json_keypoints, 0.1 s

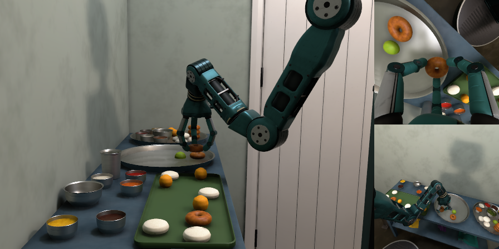R 408 -253 72, 0 0 -100, -18 98 0, 48, tips 0 -31 152, 28 16 153, -29 17 152. Base. Camera 343 953 323, 8 -99 -15, -100 -8 1
{"arm": {"points": [407.4, -253.6, 192.4, 414.2, -286.3, 72.3, 401.8, -219.8, 72.6], "thumb": [0.0, -31.2, 152.1], "index": [27.8, 16.1, 152.6], "middle": [-28.6, 16.5, 152.3]}, "base": [0.0, 0.0, 0.000]}

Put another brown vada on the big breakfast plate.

{"arm": {"points": [406.4, -308.3, 189.6, 408.6, -335.4, 69.7, 405.5, -282.4, 69.4], "thumb": [0.0, -25.8, 150.3], "index": [20.7, 12.6, 150.3], "middle": [-21.9, 13.0, 150.0]}, "base": [-0.2, 0.0, 0.000]}
